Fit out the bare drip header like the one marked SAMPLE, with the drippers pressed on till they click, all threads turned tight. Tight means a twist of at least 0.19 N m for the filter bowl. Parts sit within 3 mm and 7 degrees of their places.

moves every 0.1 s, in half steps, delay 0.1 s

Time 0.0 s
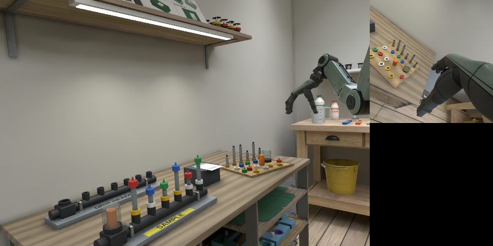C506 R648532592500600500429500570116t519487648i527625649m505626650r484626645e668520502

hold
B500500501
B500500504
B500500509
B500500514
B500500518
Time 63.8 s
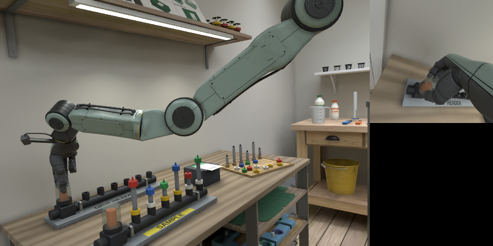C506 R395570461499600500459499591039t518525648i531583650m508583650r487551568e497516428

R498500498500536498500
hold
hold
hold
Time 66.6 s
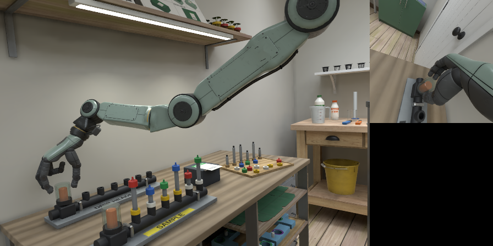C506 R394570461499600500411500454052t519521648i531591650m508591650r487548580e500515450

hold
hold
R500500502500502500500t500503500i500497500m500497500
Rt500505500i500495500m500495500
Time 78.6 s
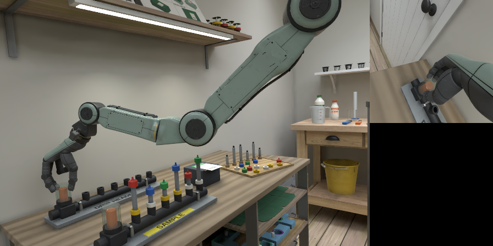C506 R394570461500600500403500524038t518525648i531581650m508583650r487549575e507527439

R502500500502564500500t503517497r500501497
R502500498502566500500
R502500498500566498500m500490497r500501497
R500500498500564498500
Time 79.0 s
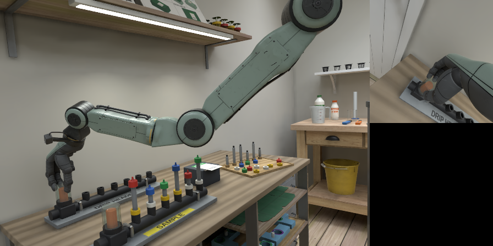C506 R394570461499600500426500567038t519525648i532581650m508583650r487550571e505525432

R500500498502554498500r500501497
R500500496502544498500
R500500496500540498500
R500500496500538500500
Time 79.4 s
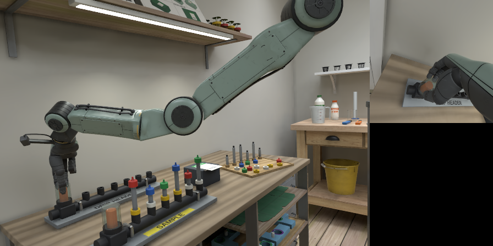C506 R394570461500600500460500592038t519525648i532581650m508583650r487551568e496516428

R500500496500532500500
R500500496500518498500
R500500496500506498500
hold
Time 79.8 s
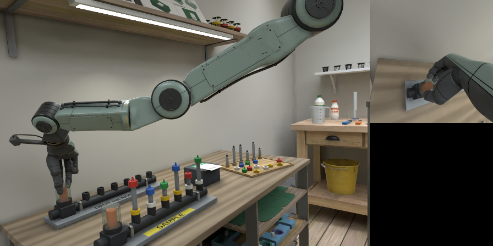C506 R394570462500600500482500598038t518525648i532581650m508583650r487551568e490505427

hold
R500500496500498500500t502511498i499493498m500493498r500501500
R500500496500496500500t500503500i500498500m500498500r500501500
R500500496498494498500t500499500i500501500m500501500r500499500
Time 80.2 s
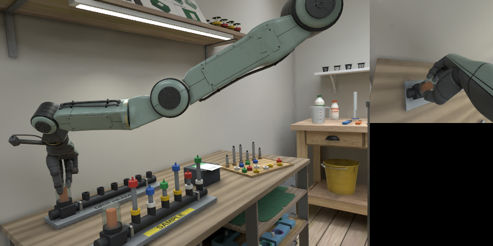C506 R394570461500600501482499598038t519525648i532581650m508583650r487551568e490505427

R500500496498490498500r500499500
R500502496500478500500t500499500
R500502498500462500500t500499500i500500499m500500499
R500500498500456500500t500496500i500503500m500503500
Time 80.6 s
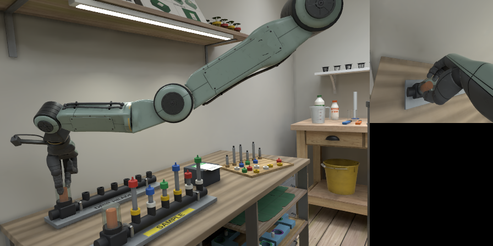C506 R394570461500600500473500596042t519524649i532584650m508585650r487551568e493510427

R500500498500454500500t500495500i499509500m500508500r500499504
R500500500500448500500r500499506
R500500502498438500500t501499500i499504500m500503500r500500508
R500500502498434500500t501501500r500499507
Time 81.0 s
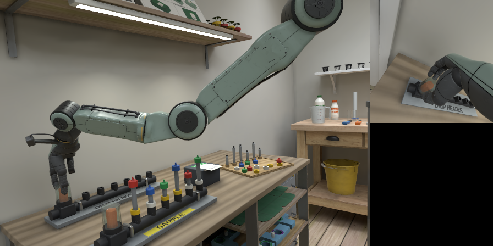C506 R394570461500600501440500580054t519519649i531591650m508592650r487550571e501522430

R502500502500436502500r500499505
R500500500500438502500t500501500r500499503
R500500500498438500500t500501500
R500500502498438500500r500500501
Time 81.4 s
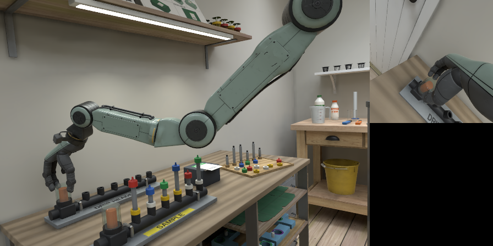C506 R394570461500600501409500542053t519520649i531592650m508592650r487549579e507527436

R500500502498438500500
R500500502498438500500
R500500500498436500500
R500500500498436500500
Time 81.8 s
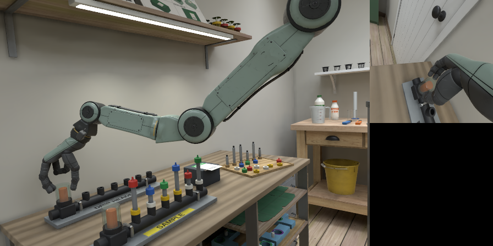C506 R394571461500600501400500495052t519521649i531592650m508592650r487549580e506524443

R500500500498442500500
R500498502498466500500
hold
hold
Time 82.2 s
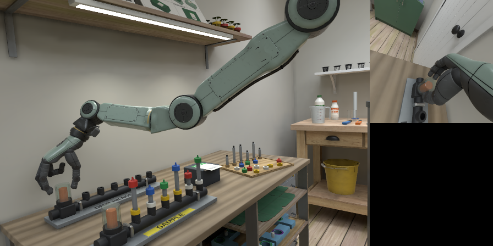C506 R394571461500600501410500456052t519521649i531592650m508592650r487549580e501515450

hold
hold
Rm500499500
R500500500500502500500t500504500i500496500m500495500
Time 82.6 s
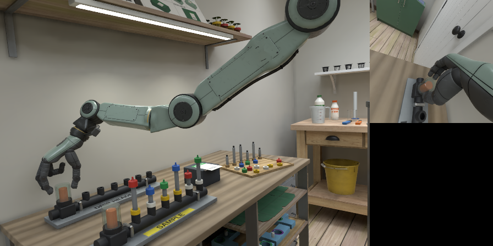C506 R394570461500600500410500456052t519521649i531592650m508592650r487549580e501515450

R500500500500504500500t500505500i500495500m500494500
R500500500500500500500i500495500m500494500
R500500500t500499500i500495500m500494500
R500500500500498500500i500495500m500494500
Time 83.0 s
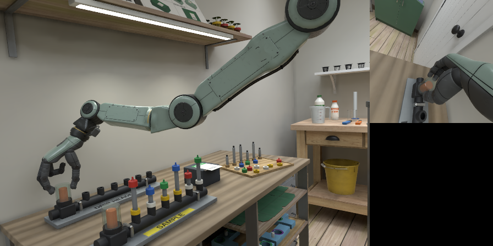C506 R394570461500600500410500457044t519524649i531587650m508586650r487549580e501515450

R500500500500504500500i500495500m500494500
R500500500500526500500i500495500m500500499
R502500500500550500500t500505499i500498499m500497498
R502500500500562500500t501513498i499496498m500494497r500500497
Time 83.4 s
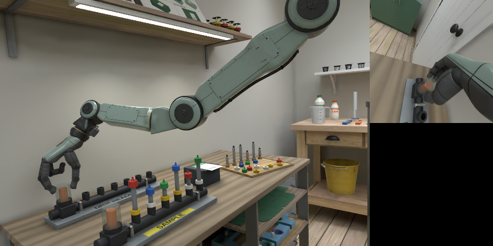C506 R394570461500600500407500465041t519522649i531582650m508582651r487549580e502518448

R502500500500564500500t502519497i499492498m499490497r500500496
R500500500500564500500t502519497i499491498m499489497
R500500500502564500500i499490498m499488497r500500497
R500500498502564500500r500500497
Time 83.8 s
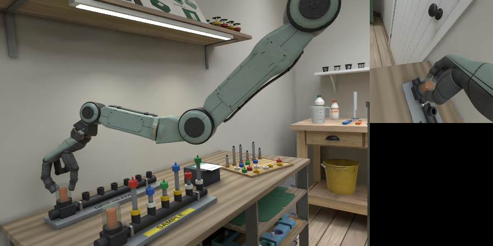C506 R394571461500600499401500512038t519525648i531582650m508582650r487549576e507526441

R500500498502564500500m500489496r500500497
R500500498500564498500r500501497
R500500498500564498500r500501497
R500500498502564498500
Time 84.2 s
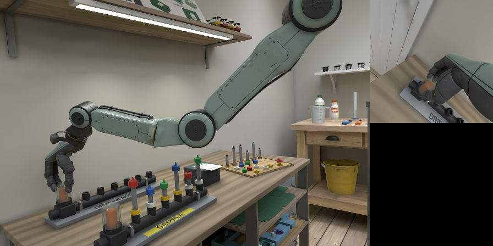C506 R394571461500600500419500558037t519525649i531581650m508582650r487549572e506526434

R500500498502562500500r500501497
R500500496500554500500
R500500496500544498500
R500500496500538498500r499501499
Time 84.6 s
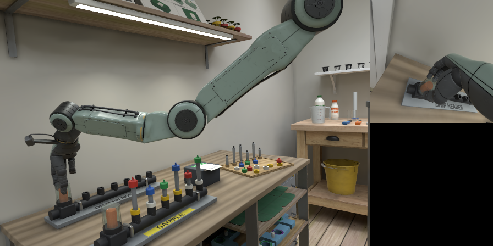C506 R394571461499600500453500588037t519525649i531581650m508582650r487550569e498518429

R500500496500538498500
R500500496500534498500
R500500496500518498500
hold
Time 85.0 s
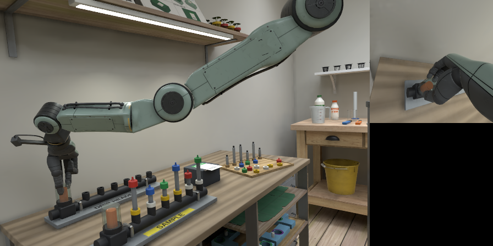C506 R394571462500600500480500598037t519525649i531581650m508582650r486551568e490506427

hold
Rt502512498i499494499m500493498
R500500496500496500500t500503500i500499500m500498500
R500500496500494500500t500499500i500501500m500501500
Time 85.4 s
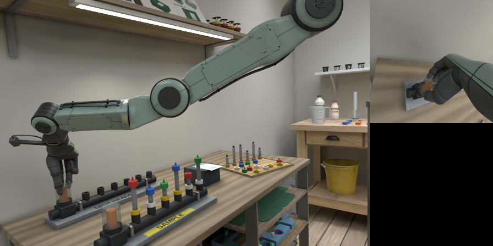C506 R394571462500600501482499598038t519525649i531581650m508582650r486551568e490505427

R498500496498492500500
R498502498498478498500t500499500
R500502498500462498500t500499500i500500499m500500499
R500500498500456500500t500496500i500503500m500503500
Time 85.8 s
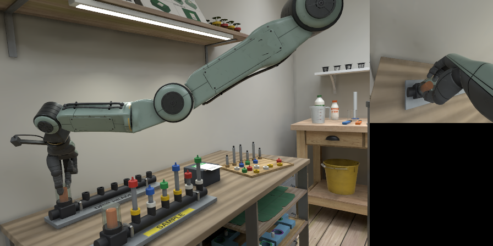C506 R394571461500600500473500596041t519524649i531583650m508584650r486551568e492509427

R500500498498454502500t500494500i500509500m500509500r500498504
R500500498498448500500t500496500i499508500m500509499r501497507
R500502500500440500500t501500500i499505500m500505499r501497508
R500500502500434500500i500501500m501500500r500499507
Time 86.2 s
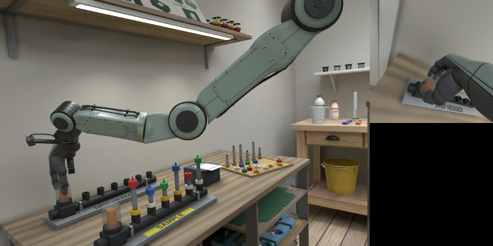C506 R394571461501600500440500580054t519519649i531591650m508592650r486549572e501521430

R502500502500434500500m500498500r500500505
R502500500498436502500t500501500
R500502502498438502500
R500502502498438500500
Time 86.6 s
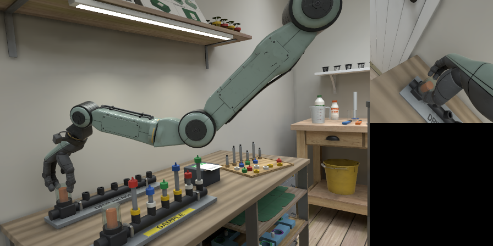C506 R394571461500600501409500542053t519520649i531592650m508592650r487548579e507527436

R500500502498436500500
R500500500498436500500
R500500500498436500500
R500498502498436500500
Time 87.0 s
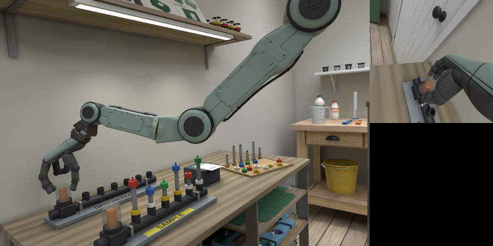C506 R394571461500600501400500494052t519521649i531592650m508592649r487548579e506524443

R502498502498448500500
R502498500498472500500
hold
hold
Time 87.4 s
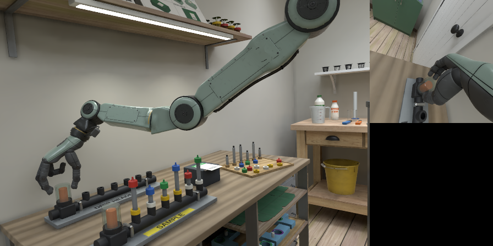C506 R394571461499600500409500458052t519521649i531592650m508592649r487548579e501516449

R500500500
Rt500503500i500497500m500498500
R500500502500504500500t500505500i500495500m500496500
Ri500495500m500496500
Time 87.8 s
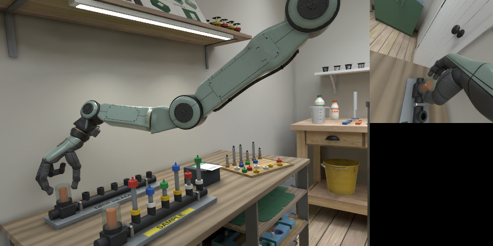C506 R394571461500600500409500458051t519521649i531591650m508591649r487548579e501516450

R500500500500498500500t500504500i500495500m500496500
Rt500499500i500495500m500496500
Ri500495500m500496500
R500500500500510500500i499500500m500496501
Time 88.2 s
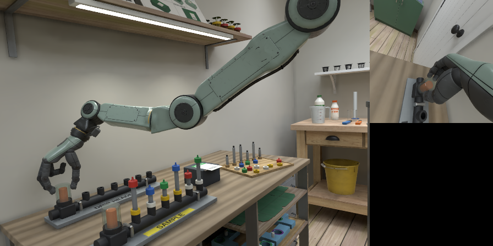C506 R394571461500600500409500458043t519524649i531585650m508586649r487548579e501516450

R500500500500534500500m500496501
R500502498500556500500t500501500i500499500m501500500
R500500498500562500500t501509499i500495499m500497498r500500499
R500500498500562500500t501516497i499491498m500494497r500500497
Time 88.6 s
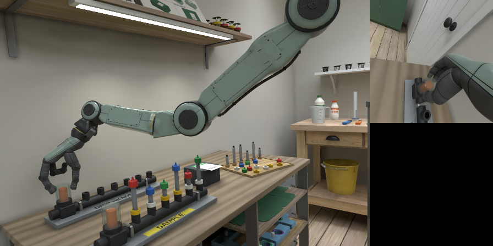C506 R394571461500600500402500481042t519522649i531584650m508583651r487548579e505522446

R500500500502564500500t502520496i499490498m499490497r500500496
R500500500502564500500r500500496
R500500500502564500500t502519496i499490498m500490497r500500497
R500500498502564500500r500500497
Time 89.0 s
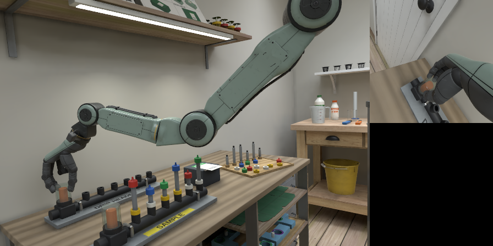C506 R394571461500600500404500529038t519526648i531582650m508582650r487548575e508527438

R500500498500564498500r500501497
R500500498500564498500
R500498498502548500500r500501497
hold
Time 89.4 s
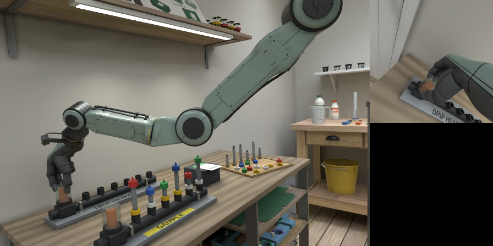C506 R394571461500600500430500571038t519526648i531581650m508582650r487549572e504524432

R500498498500504498500t503519496r500501497
hold
hold
R500498498500516500500r500502499
